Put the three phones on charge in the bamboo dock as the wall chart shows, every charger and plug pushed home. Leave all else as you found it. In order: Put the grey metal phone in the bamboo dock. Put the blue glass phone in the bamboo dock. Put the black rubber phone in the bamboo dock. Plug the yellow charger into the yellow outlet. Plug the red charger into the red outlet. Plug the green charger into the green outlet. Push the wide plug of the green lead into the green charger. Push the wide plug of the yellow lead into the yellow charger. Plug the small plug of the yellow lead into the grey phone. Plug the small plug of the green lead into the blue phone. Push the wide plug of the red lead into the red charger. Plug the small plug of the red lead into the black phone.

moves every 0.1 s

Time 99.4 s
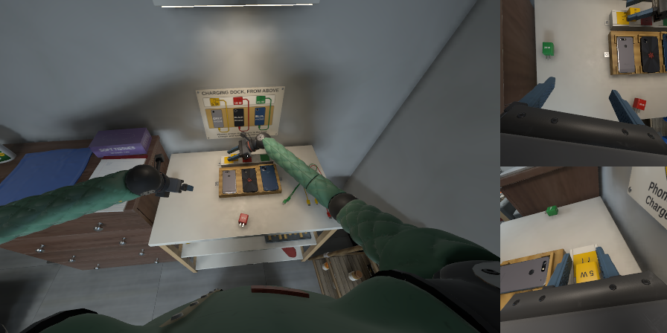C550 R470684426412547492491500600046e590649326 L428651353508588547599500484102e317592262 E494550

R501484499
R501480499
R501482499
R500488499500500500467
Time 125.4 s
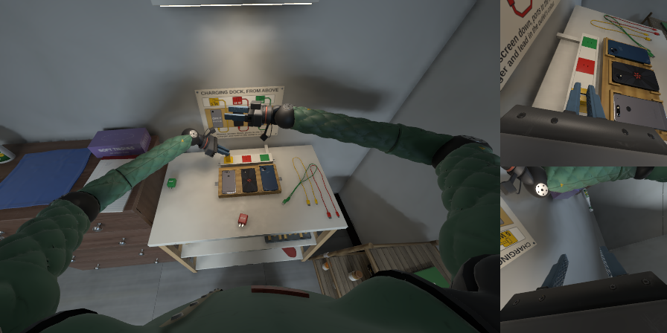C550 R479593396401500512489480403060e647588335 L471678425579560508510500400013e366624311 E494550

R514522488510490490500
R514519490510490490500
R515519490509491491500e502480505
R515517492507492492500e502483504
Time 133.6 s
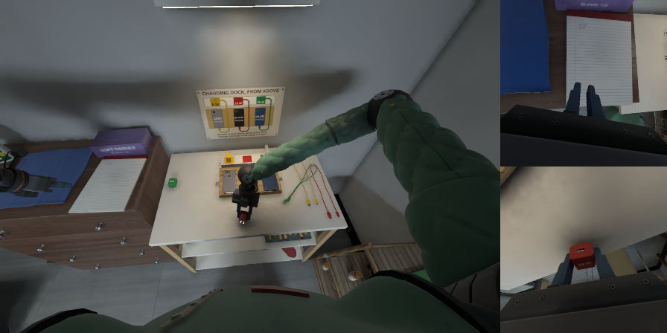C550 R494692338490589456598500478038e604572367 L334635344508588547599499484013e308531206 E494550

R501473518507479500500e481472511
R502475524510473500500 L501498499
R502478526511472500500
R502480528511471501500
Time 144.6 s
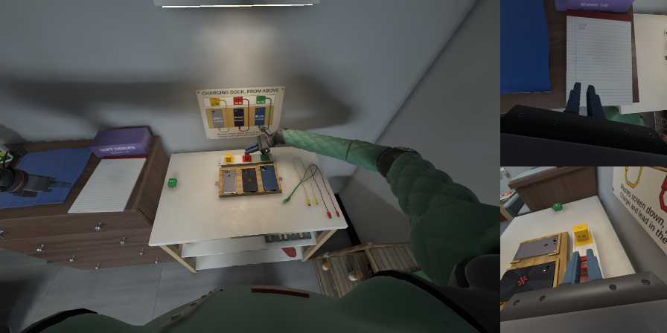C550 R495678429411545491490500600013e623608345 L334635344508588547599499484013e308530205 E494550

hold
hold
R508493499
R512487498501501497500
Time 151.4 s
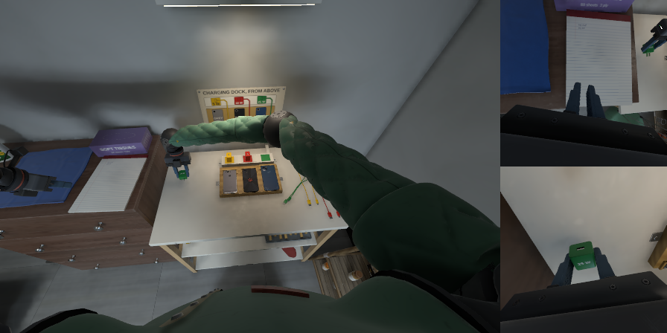C550 R418684392503598478598502521038e531586366 L336634344508588547599499484013e309530205 E494550

R550473517519476506500
R551477518518476508500
R554480519518475510500
R556483520517475512500
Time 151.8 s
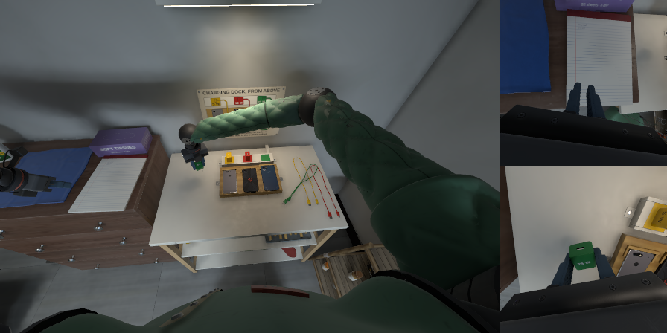C550 R436675399496600503586502551038e560572374 L335635344509588547599499484013e309530205 E494550

R557486519516476513500e573486499
R555489518514476514500e573492493
R554491518513476515500e574499487
R552494517510477516500e571504482
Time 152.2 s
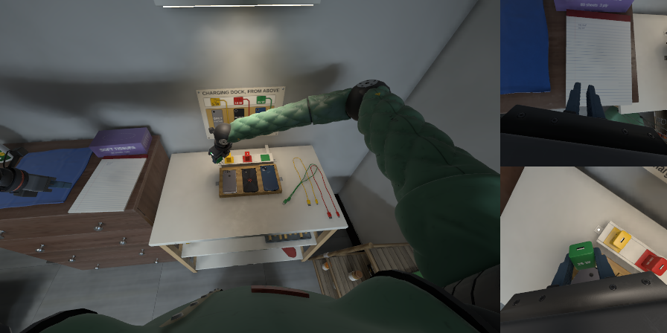C550 R462670408469593521558501581038e593568371 L335635344508588547599499484013e309530205 E494550

R551495518509478517500e565501480
R543496515507482515500e547495484
R534498512505485512500e531496488
R529499510503487510500
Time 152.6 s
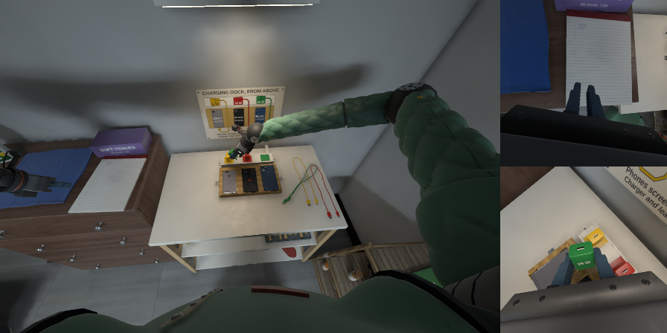C550 R479669415445581518533501594038e615566364 L334635344508588547599499484013e308530205 E494550

R530500510503487510500
R531500510503488510500
R531500509502489510500
R533501509502488510500
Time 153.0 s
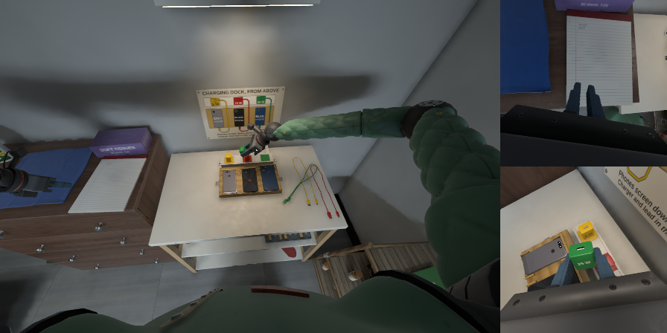C550 R493669420431572510516501599038e630577354 L334635344508588547599499484013e308530205 E494550

R539502512502487511500
R549505516502487511500
R551508517501489510500
R546511516500491509500
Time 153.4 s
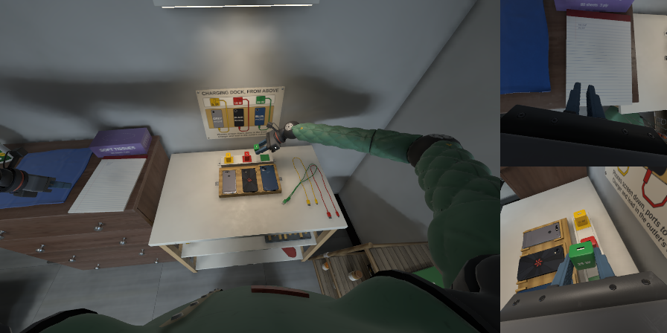C550 R509671425422562500500500600038e638595342 L334635344508588547599499484013e308530206 E494550

R533517511500493506500
R516521505501496503500
R504519501501498501500
R499513500
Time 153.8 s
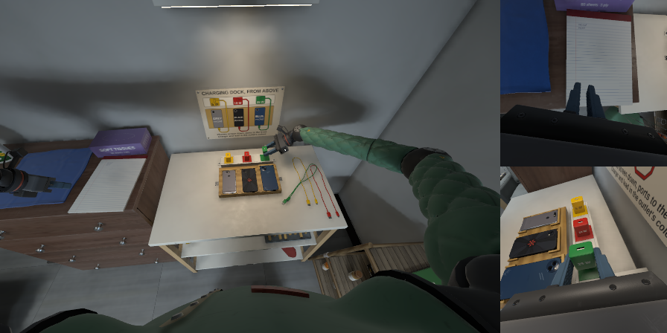C550 R520680430417556492491500600038e636603338 L334635344508588547599499484013e308531205 E494550

R499506499
hold
hold
hold
hold
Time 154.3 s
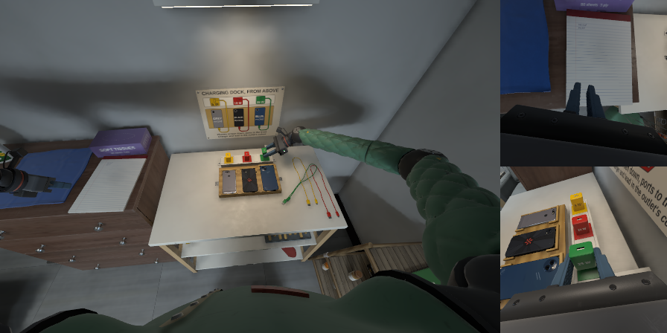C550 R520682430418556493491499600038e635604339 L334635344508588547599499484013e308530206 E494550

hold
hold
R500499499
R500499500
hold
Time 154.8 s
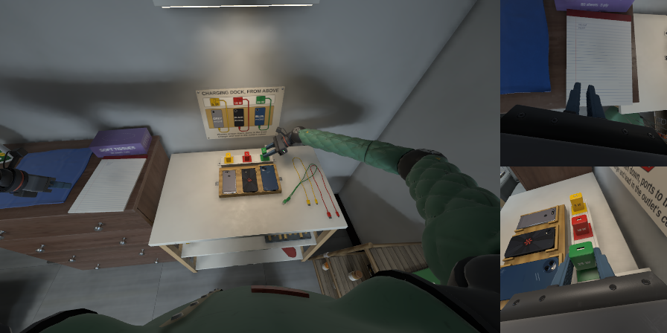C550 R519682430418556493491499600038e635604339 L334635344508588547599499484013e308531206 E494550

hold
hold
R501502499e493501505
R501505498
R501505499
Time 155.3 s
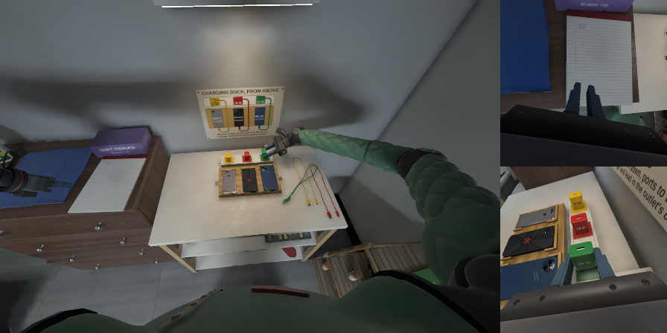C550 R519683430418556493491500600038e635604339 L334635344508588547599499484013e308530205 E494550

R501504499
R501502500
R501502500
R501502501
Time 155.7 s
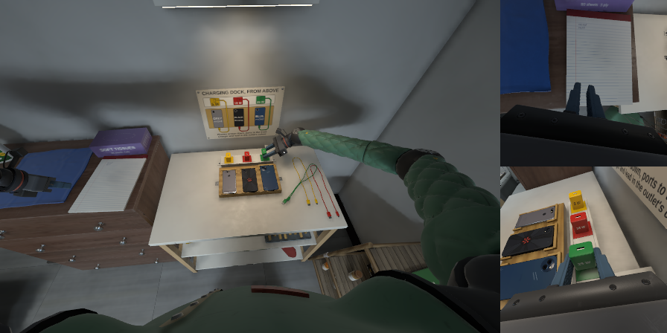C550 R519684431417556492491500600038e634605340 L334635344508588547599499484013e308531206 E494550

R500502501
R499502501
hold
R499502501
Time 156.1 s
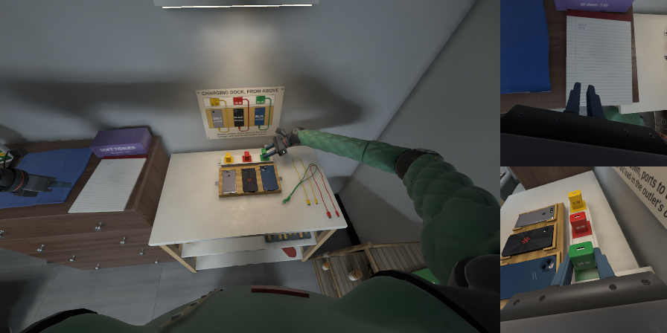C550 R519684431418556492490500600038e633605340 L334635344508588547599499484013e308531206 E494550

hold
R498502500
R497502499
R497502499
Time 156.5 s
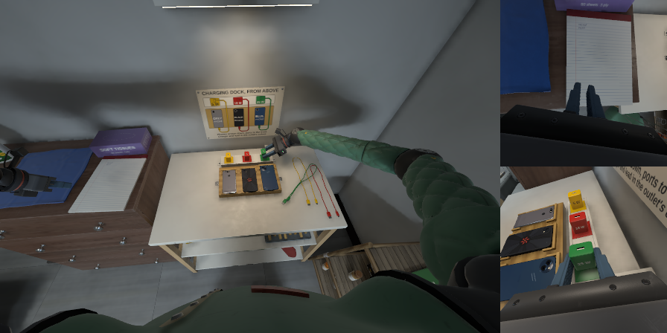C550 R519685431418556492491500600038e633605340 L334635344508588547599499484013e308531206 E494550

R497501499
R498499499500500502500
R498499499500500505500
R499499499500500508500
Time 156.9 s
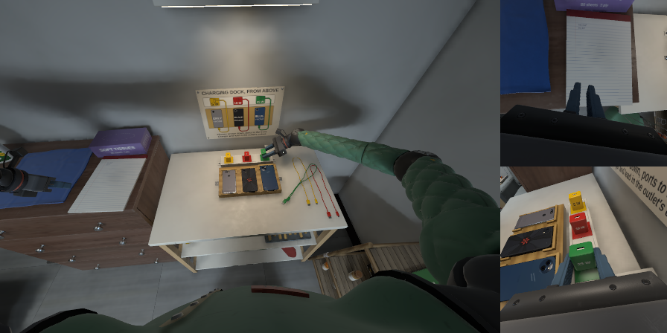C550 R518684430415553492491500600038e633606339 L334635344508588547599499484013e308531206 E494550

R501499499500500511500
R502499499499500513500
R503500499499500512500
R503501499500500508500
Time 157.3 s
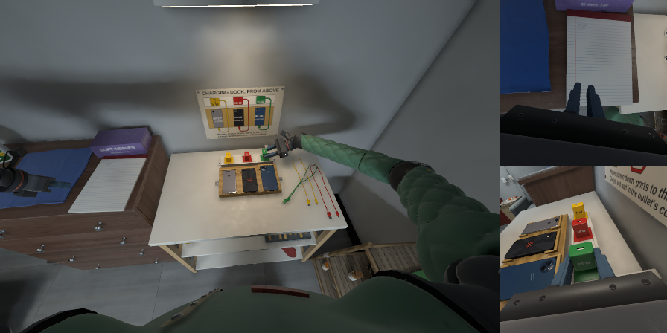C550 R520684430408538491490500600038e631614335 L334635344508588547599499484013e308531206 E494550

R502502499
hold
hold
R502503499
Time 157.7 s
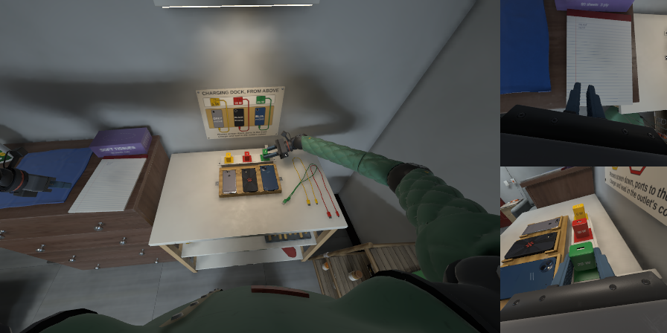C550 R520685431408537491490499600038e631616335 L334635344508588547599499484013e308531206 E494550

R502504500
R502506499
R502505499
R502507499
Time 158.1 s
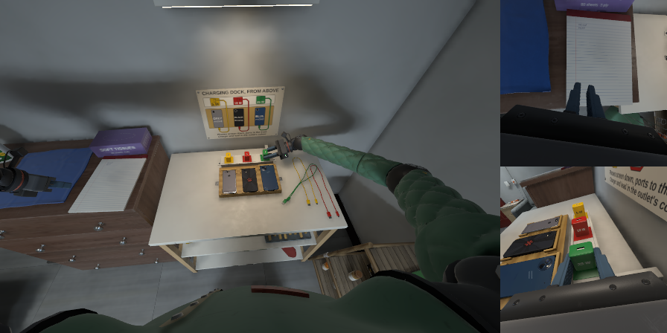C550 R520686431407537491490500600038e630617335 L334635344508588547599499484013e308531206 E494550

R501508499
hold
R501507499
hold
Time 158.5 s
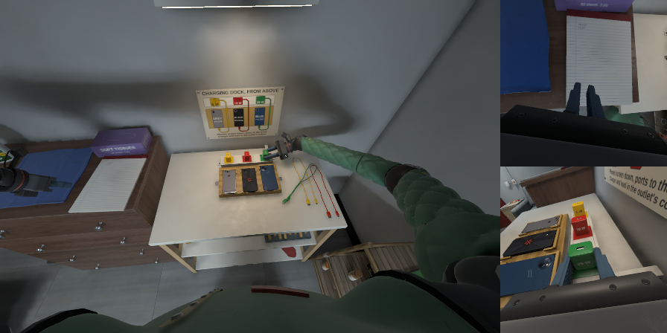C550 R520687431407536491490500600038e630617335 L334635345508588547599499484013e308531207 E494550

R500506499
R500505499
R500502498
R501499498500501499510
R501498498500500499508
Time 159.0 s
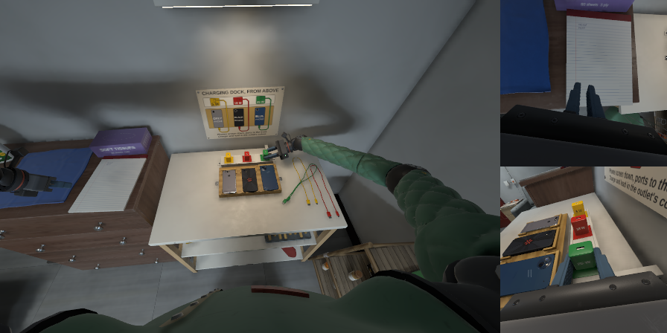C550 R521687431407537491491500600038e630617335 L334635344508588547599499484013e308531206 E494550

hold
hold
hold
R501497498
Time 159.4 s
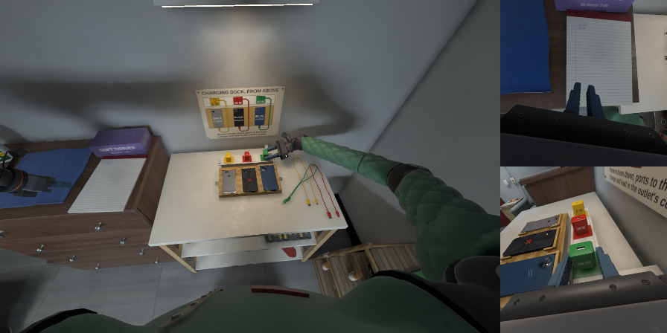C550 R521686430408538491490500600046e631616334 L334635344508588547599499484013e308530205 E494550

R501496499
R501493499
R501489499
R501483499
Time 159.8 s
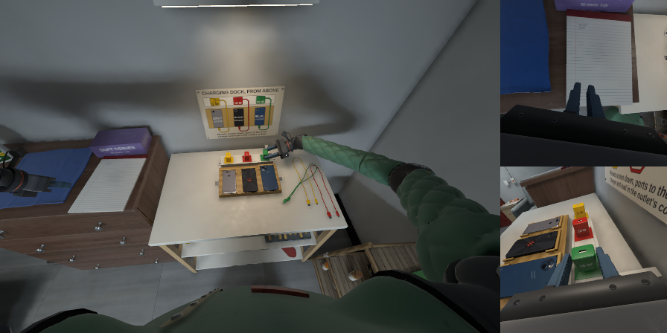C550 R521684430408538491490500600046e632615334 L334635344508588547599499484013e308530206 E494550

R502478499
R502480499e502491505
R501486499500500500467e499493505
R501492500
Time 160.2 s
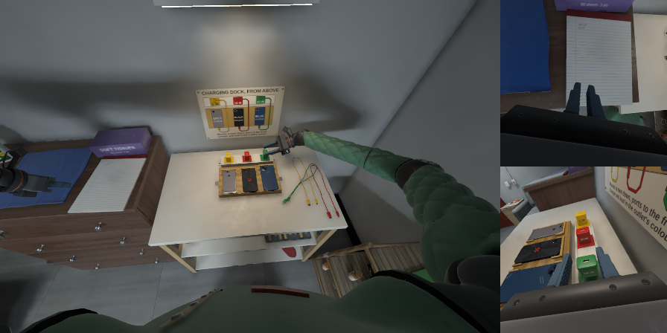C550 R521677430408538491490500600046e635611335 L334635344508588547599499484013e308530206 E494550

R503496501
hold
R502500499
R501503499
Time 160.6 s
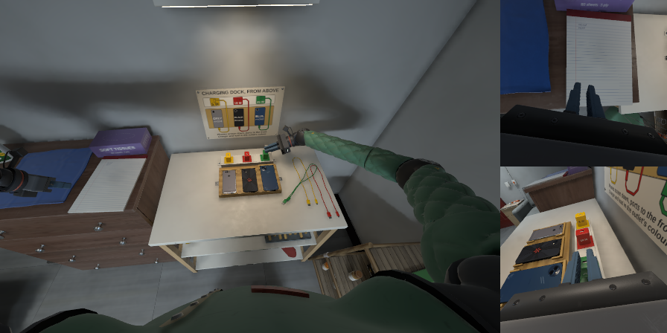C550 R521676430408538491490500600013e635611334 L334635344508588547599499484013e308531206 E494550

R501506499
R500507499
R501509499
R501512498
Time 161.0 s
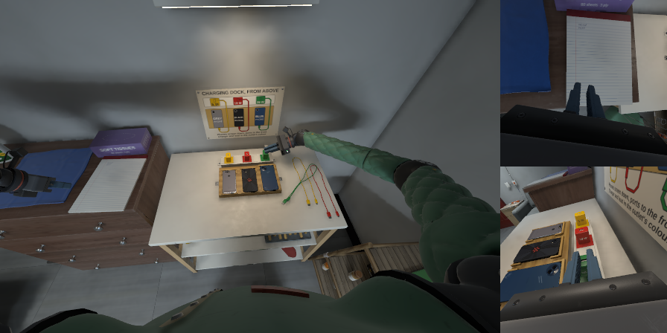C550 R521678431407537491490499600013e634613335 L334635344508588547599499484013e308531206 E494550

R501515498
hold
hold
hold
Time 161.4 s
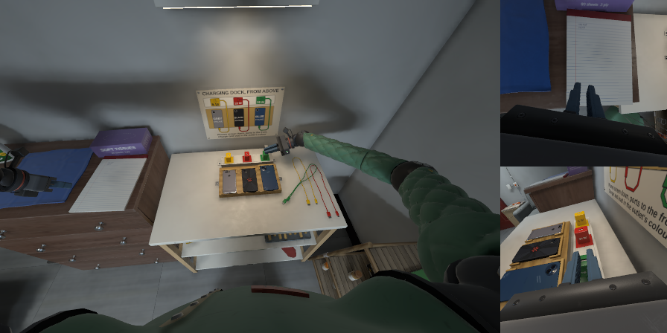C550 R521679432407535491490499600013e633614336 L334635345508588547599499484013e308531207 E494550

R501504497500500499500
R501497497501500500500
R500495498
hold
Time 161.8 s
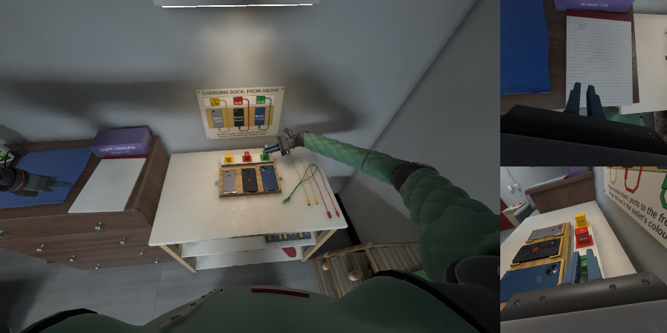C550 R521678431406534491490499600013e634614334 L334635344508588547599499484013e308531206 E494550

R501496497500500499500
hold
R502498498
R508494499
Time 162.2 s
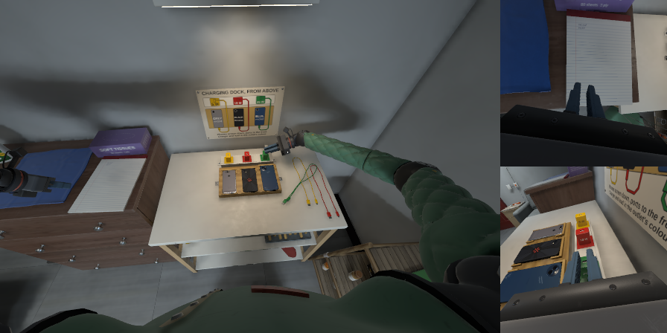C550 R521677430407535491491499600013e634613334 L334635344508588547599499484013e308530205 E494550

R517490495501498498500
R524489474502491492500
R527491451503484486504e528467498
R529493438505480482500e530461497
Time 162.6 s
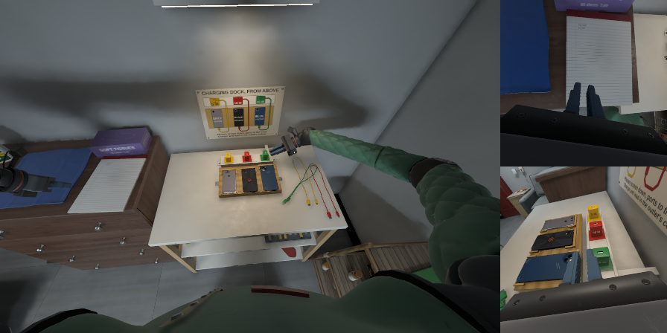C550 R529674419413546482478498598013e644604331 L334635344508588547599499484013e308530205 E494550

R528497435506479481515e526465495
R529501432507477481500e524468493
R529505433508477481506
R527508438508479483500
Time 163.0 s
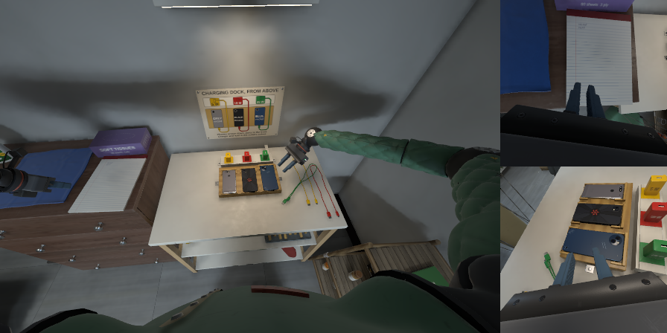C550 R541674393437570465449498586034e657590327 L334635344508588547599499484013e307531206 E494550

R524511443508482486500
R522514448508484489500
R521516452508486490500e510492491
R518515458507488492500e508494492
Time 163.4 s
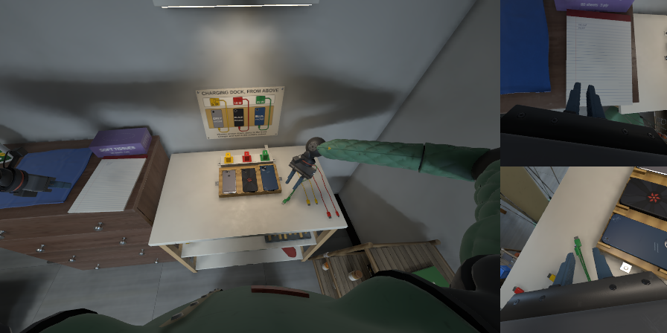C550 R550680371460583462431499572034e664584320 L334635344508588547599499484013e307531206 E494550

R515513465505490494500e506496494
R510509476503493496500
R507505485502495497500
R503502493
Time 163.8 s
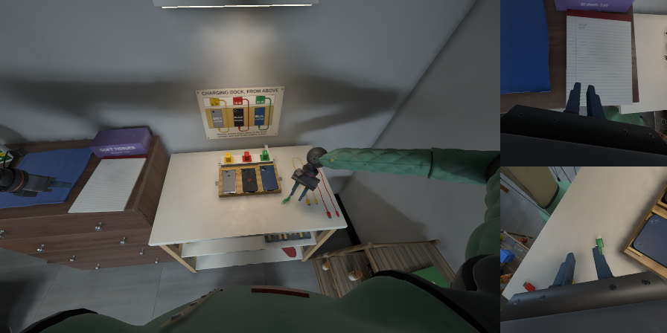C550 R554685360470588463423500564034e667583318 L333635344508588547599499484013e307531206 E494550

R501500497
hold
hold
hold
R497501502
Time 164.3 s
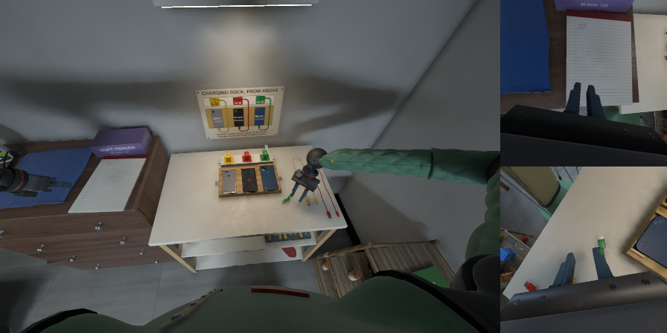C550 R554685359470588463423500563034e667583317 L334635344508588547599499484013e307531206 E494550

R492504505501501500494
R485507509
R482509512501502500492
R483507511
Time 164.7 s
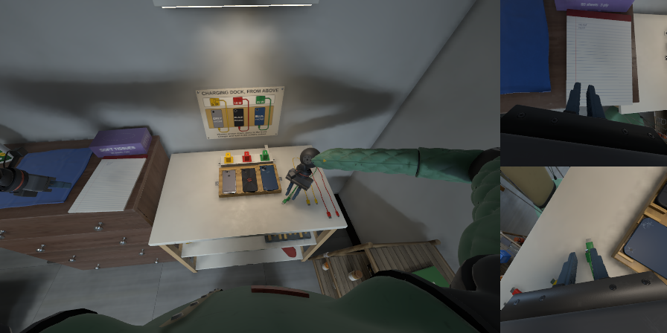C550 R548689364470589465424500565026e662586322 L333635344508588547599499484013e307531206 E494550

R490505507
R495502502
hold
hold
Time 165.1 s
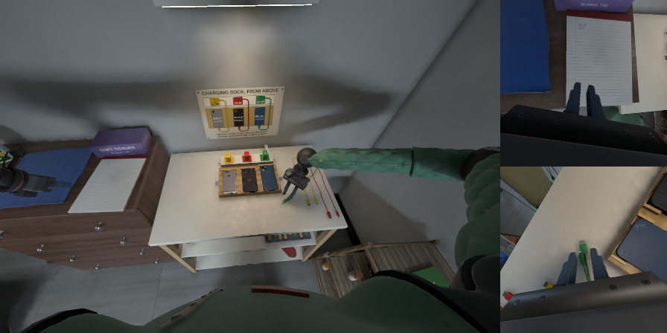C550 R546690365470589465424500565026e660587324 L334635344508588547599499484013e308531206 E494550

hold
hold
R501499500
hold
hold
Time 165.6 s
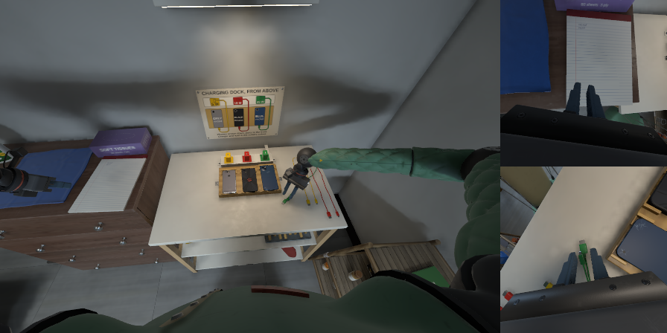C550 R546690365470589465424500565026e660587324 L334635344508588547599499484013e307531206 E494550

hold
hold
hold
R502499499
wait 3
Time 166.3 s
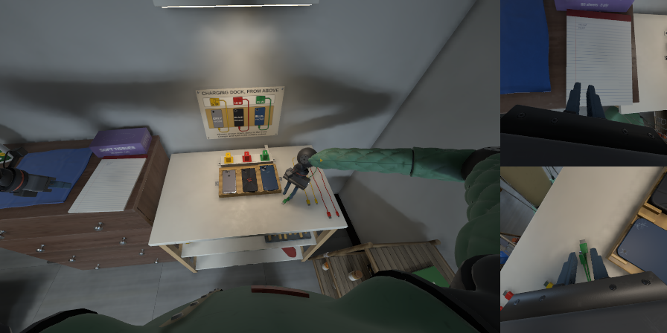C550 R546690365470589465424500565026e660587324 L334635344508588547599499484013e307531206 E494550

R499501496500501500496
R496504493
R493508490500501500500
R491510488499502501500
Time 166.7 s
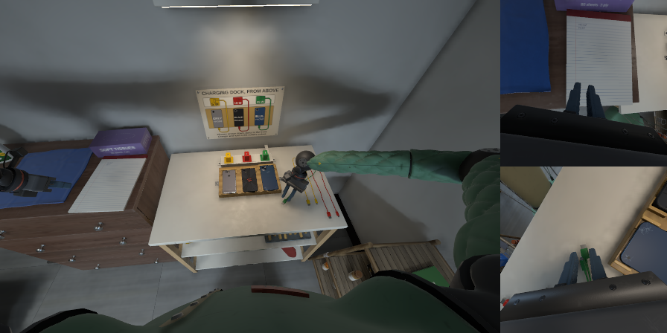C550 R544692362469588465425500566022e660589324 L334635344508588547599499484013e307531206 E494550

R492511490
R496510495
R499508498
R501505499
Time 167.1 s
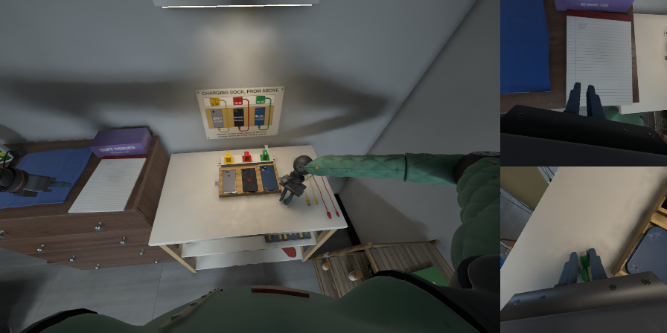C550 R542696360468588465426500567022e658592324 L334635344508588547599499484013e308531206 E494550

R501502501
R501500502
R502499503
R504499504
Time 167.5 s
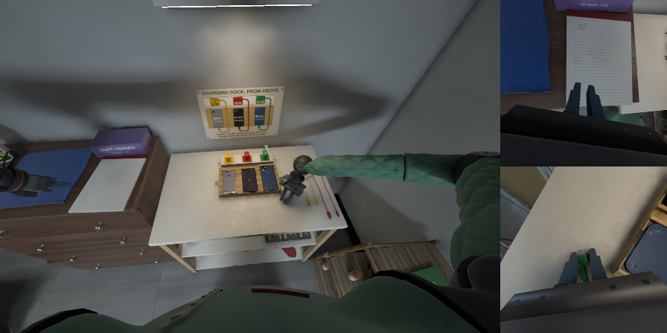C550 R542697361468588465426500567022e658592324 L334635344508588547599499484013e307531206 E494550

R505499504
R505499503
R504499502
R503499502
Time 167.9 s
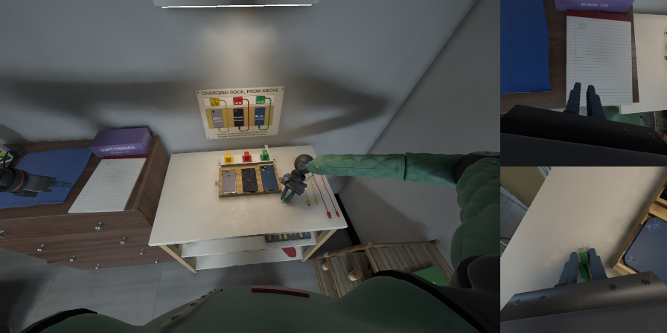C550 R543697363468588465426500567022e658592324 L334635344508588547599499484013e307531206 E494550

hold
R502499500
hold
hold
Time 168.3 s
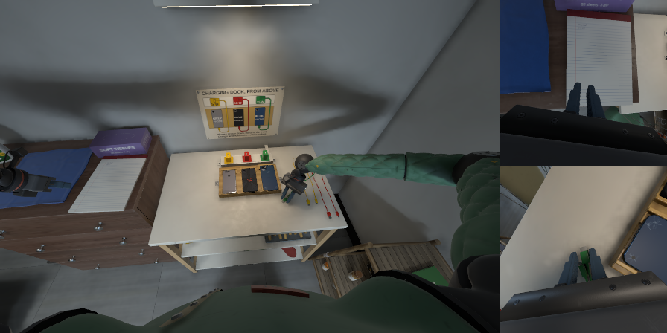C550 R544697363468588465426500567022e658592324 L334635344508588547599499484013e307531206 E494550

hold
R500498499
R499498500501500499478
hold
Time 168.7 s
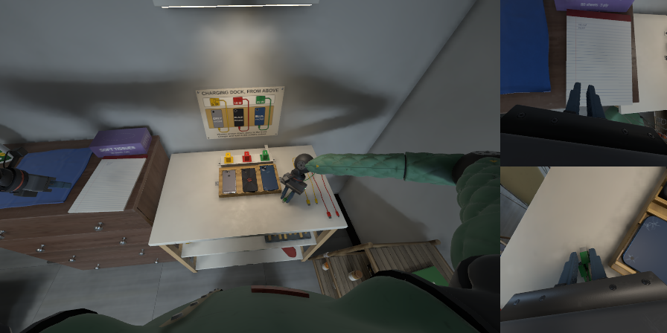C550 R543697363469589465426500567022e658592324 L334635344508588547599499484013e307531206 E494550

hold
hold
hold
hold
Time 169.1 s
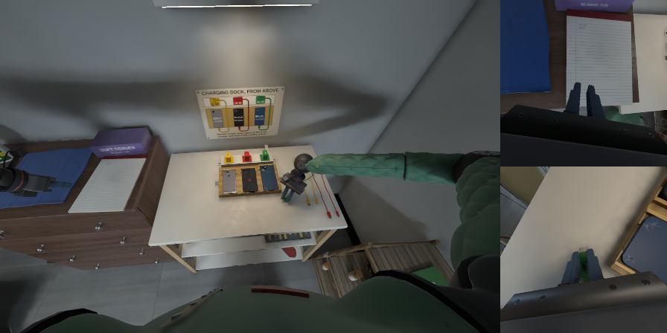C550 R543697363469589465426500567015e658592325 L334635344508588547599499484013e308531206 E494550

hold
hold
R499499497500500500508
R496499494
R495499492
